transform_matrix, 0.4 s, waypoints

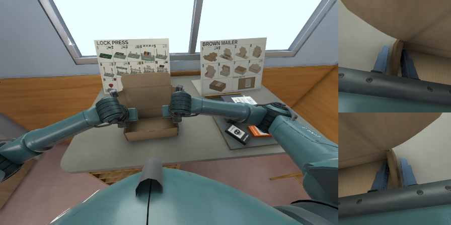R 476 -77 31, 54 -1 -84, 1 -100 1, 26. L 479 133 28, 55 0 -84, 0 -100 1, 26. Base. Head -7 46. Camera 109 -10 435, 69 -8 -72, -12 -99 0
right matrix: 0.841 0.006 0.541 0.476 0.011 -1.000 -0.006 -0.077 0.541 0.010 -0.841 0.031; gripper: 0.026
left matrix: 0.836 0.005 0.548 0.479 0.007 -1.000 -0.002 0.133 0.548 0.005 -0.836 0.028; gripper: 0.026
base: 0.000 0.000 0.000
head: -0.121 0.801

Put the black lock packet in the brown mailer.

right matrix: 0.841 -0.002 0.541 0.455 0.003 -1.000 -0.010 -0.078 0.541 0.010 -0.841 0.065
left matrix: 0.836 0.001 0.548 0.458 0.004 -1.000 -0.004 0.133 0.548 0.005 -0.836 0.060
